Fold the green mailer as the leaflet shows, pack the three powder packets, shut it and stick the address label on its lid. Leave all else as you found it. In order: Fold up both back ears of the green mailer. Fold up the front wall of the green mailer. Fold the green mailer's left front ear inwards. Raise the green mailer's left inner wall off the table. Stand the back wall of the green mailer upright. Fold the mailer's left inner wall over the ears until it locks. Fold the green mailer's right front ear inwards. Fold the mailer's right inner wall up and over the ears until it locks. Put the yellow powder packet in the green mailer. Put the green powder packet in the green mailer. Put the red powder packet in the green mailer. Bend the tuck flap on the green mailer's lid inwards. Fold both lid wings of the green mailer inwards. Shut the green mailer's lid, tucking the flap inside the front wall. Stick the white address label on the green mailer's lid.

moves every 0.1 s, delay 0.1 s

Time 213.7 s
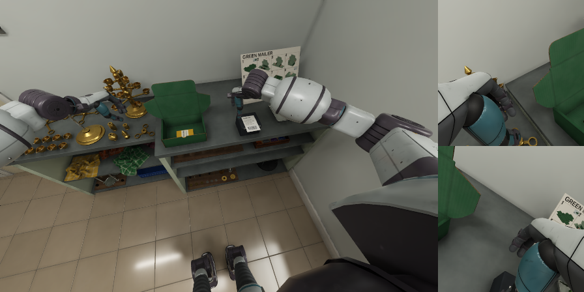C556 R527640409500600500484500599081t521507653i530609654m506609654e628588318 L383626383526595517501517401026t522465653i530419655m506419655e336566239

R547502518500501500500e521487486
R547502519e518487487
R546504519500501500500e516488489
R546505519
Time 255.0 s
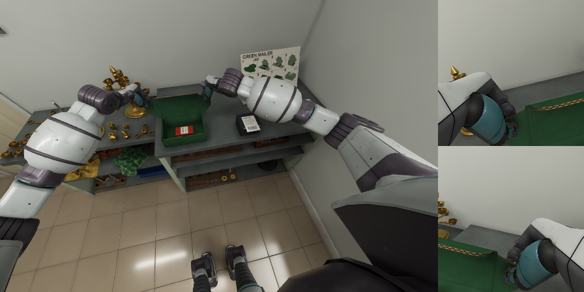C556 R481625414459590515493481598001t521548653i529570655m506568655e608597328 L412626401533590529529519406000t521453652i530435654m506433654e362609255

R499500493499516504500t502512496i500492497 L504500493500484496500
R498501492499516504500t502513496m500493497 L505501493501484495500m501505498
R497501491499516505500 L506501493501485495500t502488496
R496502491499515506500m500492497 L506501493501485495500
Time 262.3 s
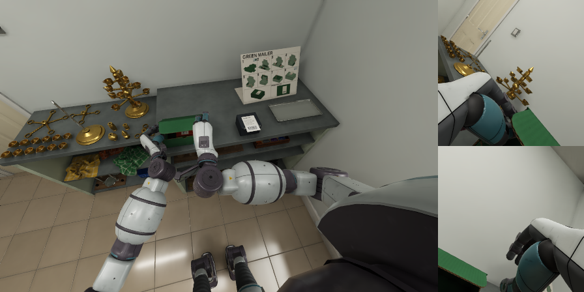C556 R482616355496558582496418558038t521529653i530587655m506587655e599632300 L426644377520522596597511478000t522455653i530433655m506436653e411653211

R470498523494486499500e498485522
R468498524493485500500e498483523
R468498525493485500500e498482523
R469497526493485500500e497481523
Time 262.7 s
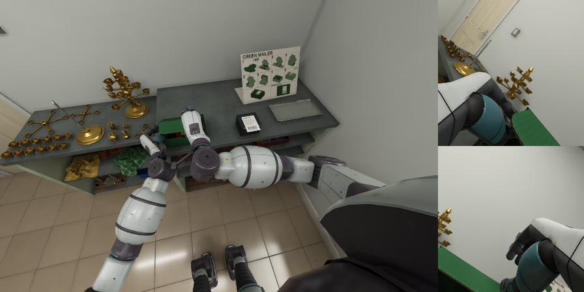C556 R468616365483564575483424562038t521529653i530587655m506587655e596626309 L426644377520522596597511478000t522454653i530433655m506436653e411653211

R473499522494487500500e498483520
R480499516495490501500e498486515
R489499509497494501500
hold
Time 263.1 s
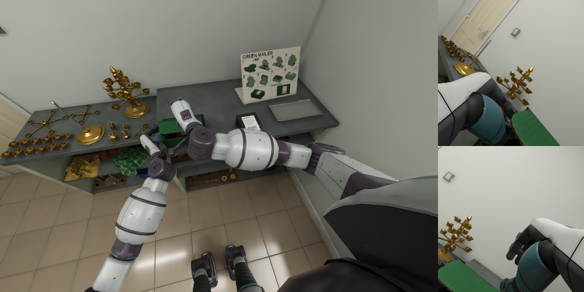C556 R456615373471570565470429564038t521529653i530587655m506587655e594619318 L426644377520522596597511478000t522454653i530433655m506436653e411653211

hold
hold
R501509501 L501501501t499490497i499509497
R501518501500501500500 L502500501t500497499i500503499m500501500
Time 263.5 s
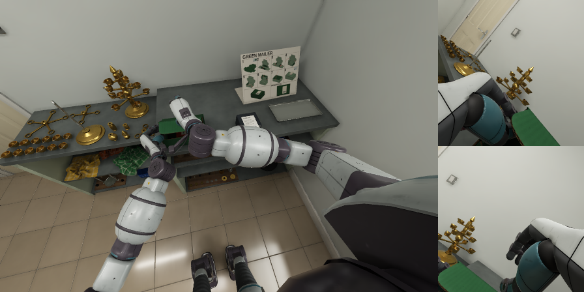C556 R455615374470571564469429564038t521529653i530587655m506587655e594619319 L426644377520522596597511478000t522454653i530433655m506436653e411653211

R501522500 L502500502500502501500t500501500i500499500m500499500
R501518500e502506494 L502499502
R501512501e502502497 L502499502i500499500m500498500
R501505501e500500499 L501499500499501500500i500501500m500499500
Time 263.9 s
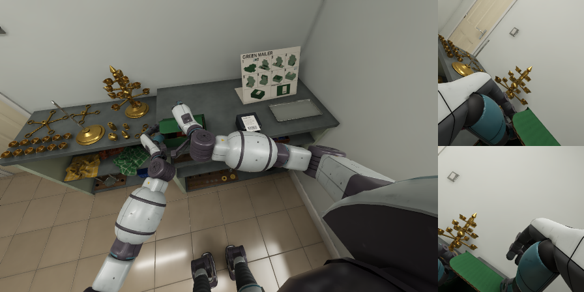C556 R456623374470571564470429564038t521529653i530587655m506587655e595621315 L426643378521522595596511476003t522456653i530431655m506435653e410653211

Re500499500 L500497495t500501500i500499500m500498500e491496497
L498495488499500499500t500506500i500495499m500494500
L496492482498500498500t499510500i500485500m500489501
L494490477498500499500t499514499i500487499m500486501
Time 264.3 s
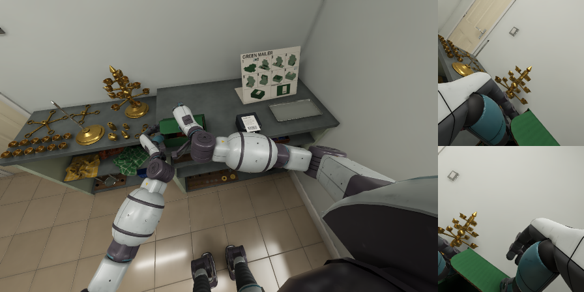C556 R456624374470571564470429564037t522530653i530587655m506587655e595621315 L426642375522523595596510476007t522459653i530430655m506432653e408652210

L491487472498501503500t499514499i500489499m500486501e480489476
Rt500498500 L490486468499502507500t500511500i500492500m500487501e472485471
L487483465499503510500t500509501i500490501m500488501
L486483464499504512500t500509501i499489501m500489501
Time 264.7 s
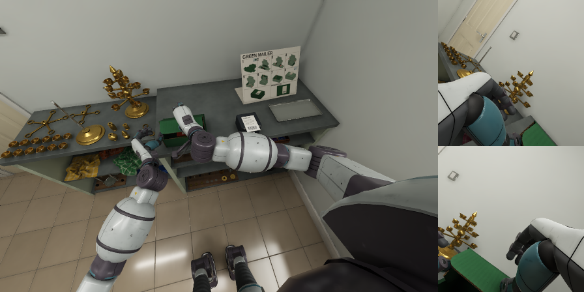C556 R456624374470571564470429564037t522529653i530587655m506587655e595621315 L423637364522527594596514474039t521474653i530414654m506415654e399648200

Rt499498500 L486481470499505513500t500510500i499489500m500489500e462472472
R500500500500501500500 L487484478497505513500t500510500i500489500m500489500
L488485488496506513500t501511500i500489500m500489500
L489486495494506512500t501509500i500491500m500491500
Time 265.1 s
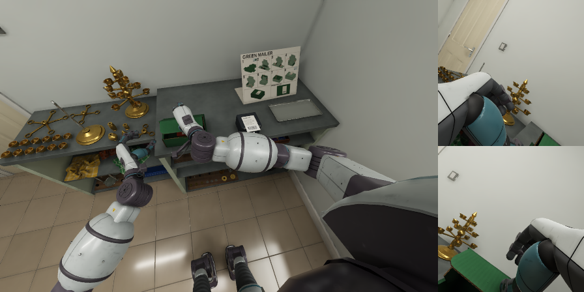C556 R456624374470571564470429564038t521528653i530587655m506587655e595622315 L417630350522533592590530467064t521485653i530401655m506401655e384636188

L489485502493506512500t500504500
L490486507492506512500e459467516
L491487513491506512500t500499500e461467523
Rt501500501 L492487518491506512500e465468528
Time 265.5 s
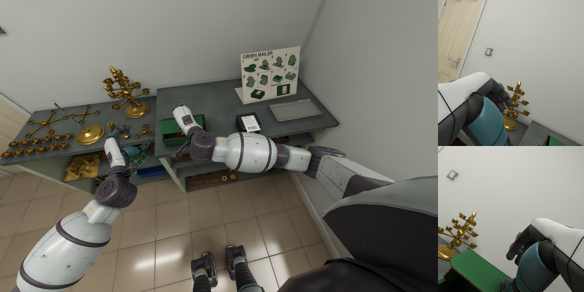C556 R456624374471571564471429564038t521528653i530587655m506587655e595622315 L412624350523546586579542456081t521493653i530392655m506392655e367623191

L492488522490507512500e469470532
L493490524489507512500e472471534
L494490527489507511500e476473536
Rt500499500 L494489529490507511500e481475537
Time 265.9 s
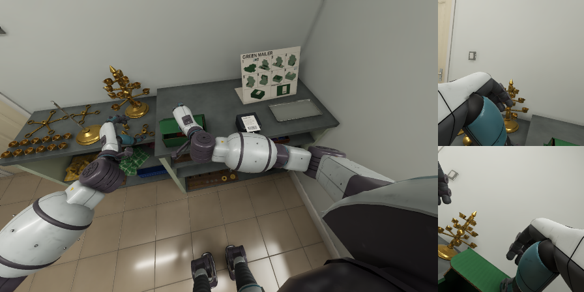C556 R456624374471571564470430565038t521529654i530587655m506587655e595622315 L409621358520562576566548442080t521492653i530392655m506392655e354611204

L495491529490508511500
L496493530490508511500
L497493530490508511500
Rt500500499 L498494529491509510500
